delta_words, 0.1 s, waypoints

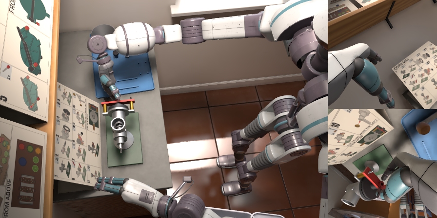R -200 1193 639, 50 6 -86, -6 100 3, 18, tips 21 32 153, 22 87 155, 9 54 86. L -142 1009 203, -62 77 17, 74 64 -20, 119, tips 21 14 152, 30 -130 154, 6 -130 154. Base. Camera 2225, 0 90 44, 100 0 0

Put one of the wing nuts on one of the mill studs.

R away 20 cw 1 open 1t500499500i500499500m500500506 L left 1 down 1 away 1 tipright 1t500500500i500500500m500500500 B500500500
